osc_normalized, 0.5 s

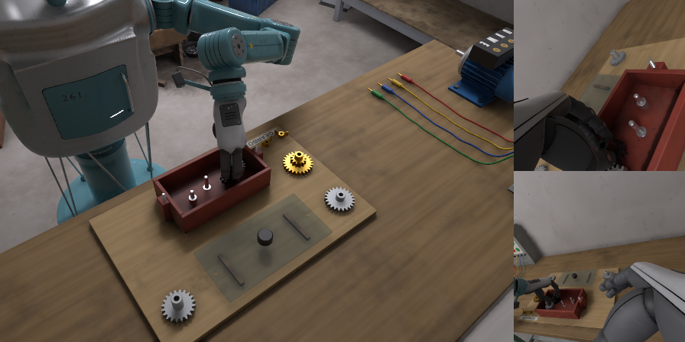R 436 -205 294, -12 82 -56, 98 0 -21, 96, tips 15 -12 123, 21 106 124, 4 106 125. L 606 137 66, 2 0 -100, -94 34 -2, 9, tips 15 -34 124, 25 -60 125, 6 -56 125. Camera 1074 -132 655, -55 39 -74, 56 83 3

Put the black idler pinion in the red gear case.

[0.000, 0.000, 0.000, 0.000, 0.000, 0.000, -1.00, 0.000, 0.000, 0.000, 0.000, 0.000, 0.000, 0.000, 0.000, 0.000, -0.001, 0.000, -0.052, 0.000, 0.000, 0.000, 1.00, 0.000, 0.000, 0.000, 0.003, 0.006, -0.001, 0.002, -0.006, 0.006]
